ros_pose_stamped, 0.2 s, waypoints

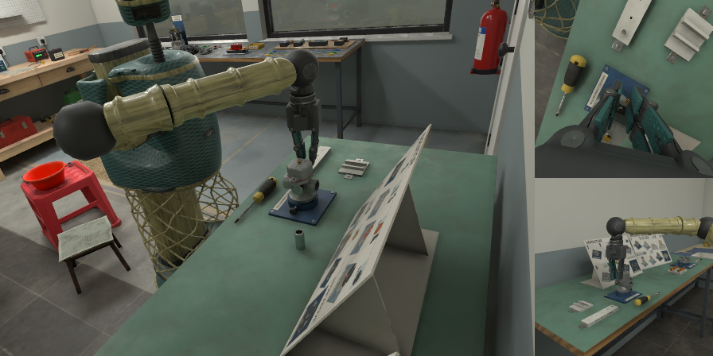R 693 -205 122, 0 0 -100, 98 19 -1, 17. Camera 1047 -978 574, -46 73 -51, 88 46 -13
pose: {position: {x: 0.6931, y: -0.2052, z: 0.1220}, orientation: {x: -0.637, y: -0.771, z: 0.003, w: 0.001}}
gripper: {position: 0.0173}

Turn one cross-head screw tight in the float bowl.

pose: {position: {x: 0.6922, y: -0.2051, z: 0.1196}, orientation: {x: -0.627, y: -0.779, z: 0.003, w: 0.001}}
gripper: {position: 0.0003}
